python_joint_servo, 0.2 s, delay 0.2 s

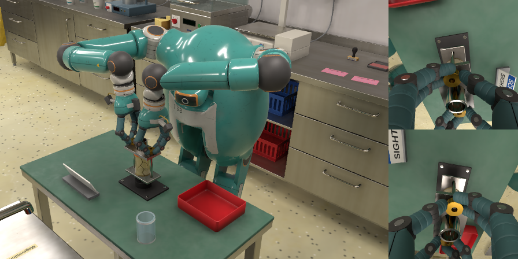R joints 89 44 -60 108 93 -93 -101, 408 -39 155, 0 12 -99, -100 -4 0, 12, tips 0 -16 144, 12 8 143, -12 18 146. L joints 108 50 -85 103 -72 76 50, 424 51 154, -5 -11 -99, 92 -39 0, 10, tips 0 16 144, 12 -5 141, -12 -18 146. Torso joints 477. Base. Camera 1245 704 763, -75 -47 -46, -54 84 3
right.servo_j([1.557, 0.773, -1.048, 1.879, 1.620, -1.627, -1.756])
right.gripper.move(0.012)
right.move_thumb(0.000, -0.016, 0.144)
right.move_index(0.012, 0.008, 0.143)
right.move_middle(-0.012, 0.018, 0.146)
left.servo_j([1.877, 0.874, -1.492, 1.799, -1.254, 1.318, 0.876])
left.gripper.move(0.010)
left.move_thumb(0.000, 0.016, 0.144)
left.move_index(0.012, -0.005, 0.141)
left.move_middle(-0.012, -0.018, 0.146)
torso.move(0.477)
base.move(0.000, 0.000, 0.000)

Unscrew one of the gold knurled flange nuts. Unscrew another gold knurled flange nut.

right.servo_j([1.574, 0.717, -1.054, 1.754, 1.682, -1.696, -2.653])
right.gripper.move(0.000)
right.move_thumb(0.000, -0.014, 0.144)
right.move_index(0.012, 0.010, 0.144)
right.move_middle(-0.012, 0.015, 0.146)
left.servo_j([1.974, 0.905, -1.598, 1.916, -1.312, 1.202, 1.806])
left.gripper.move(0.000)
left.move_thumb(0.000, 0.011, 0.143)
left.move_index(0.012, -0.008, 0.143)
left.move_middle(-0.012, -0.013, 0.145)
